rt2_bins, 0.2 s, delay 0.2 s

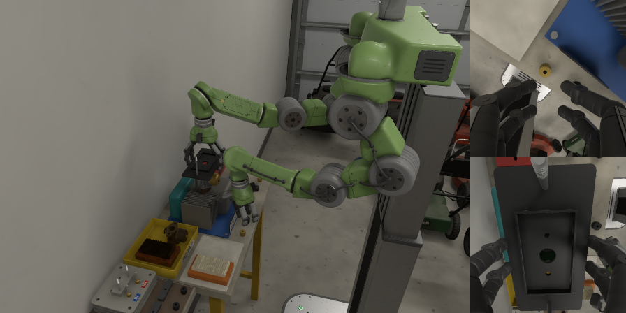R 550 4 1087, 0 -1 -100, -100 1 0, 96, tips 18 -56 147, 18 56 147, -18 56 147, -18 -56 147. L 376 82 934, -13 -9 -99, 58 -81 0, 29, tips 19 23 146, 18 -22 146, -18 -21 146, -18 22 146. Base. Camera 156 1040 1771, 23 -83 -51, -96 -27 0

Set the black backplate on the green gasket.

0 128 128 128 127 128 126 91 128 128 128 128 128 128 128 128 128 128 128 128 128 128 123 128 128 128 198 128 130 129 128 125 129 128 125 129 128 132 129 128 128 128
